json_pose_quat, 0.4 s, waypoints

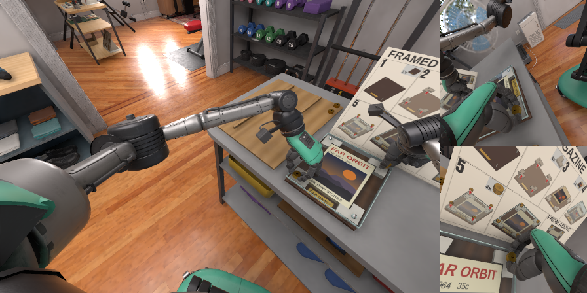R 583 -320 843, 1 1 -100, 69 -72 0, 14, tips 14 32 124, 24 61 125, 5 61 124, -10 42 57, -22 42 51. L 468 -72 843, 0 0 -100, 36 93 0, 14, tips 16 -33 124, 24 -63 126, 7 -61 125, -10 -43 56, -22 -42 51. Base. Head 19 42. Camera 130 27 1296, 61 25 -75, 33 -94 -4
{"right": {"position": [0.583, -0.320, 0.843], "rotation": [0.003, -0.927, -0.375, -0.006], "gripper": 0.014, "thumb": [0.014, 0.032, 0.124], "index": [0.024, 0.061, 0.125], "middle": [0.005, 0.061, 0.124], "ring": [-0.010, 0.042, 0.057], "little": [-0.022, 0.042, 0.051]}, "left": {"position": [0.468, -0.072, 0.843], "rotation": [0.001, 0.184, 0.983, -0.002], "gripper": 0.014, "thumb": [0.016, -0.033, 0.124], "index": [0.024, -0.063, 0.126], "middle": [0.007, -0.061, 0.125], "ring": [-0.010, -0.043, 0.056], "little": [-0.022, -0.042, 0.051]}, "base": [0.000, 0.000, 0.000], "head": [0.340, 0.739]}

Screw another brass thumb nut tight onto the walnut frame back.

{"right": {"position": [0.585, -0.318, 0.843], "rotation": [0.000, -0.998, -0.055, -0.002], "gripper": 0.000, "thumb": [0.017, 0.048, 0.119], "index": [0.022, 0.052, 0.122], "middle": [0.005, 0.055, 0.122], "ring": [-0.011, 0.042, 0.057], "little": [-0.021, 0.041, 0.052]}, "left": {"position": [0.471, -0.074, 0.844], "rotation": [0.003, 0.491, 0.871, -0.003], "gripper": 0.000, "thumb": [0.017, -0.047, 0.120], "index": [0.022, -0.052, 0.123], "middle": [0.006, -0.055, 0.122], "little": [-0.021, -0.041, 0.051]}, "head": [0.340, 0.737]}
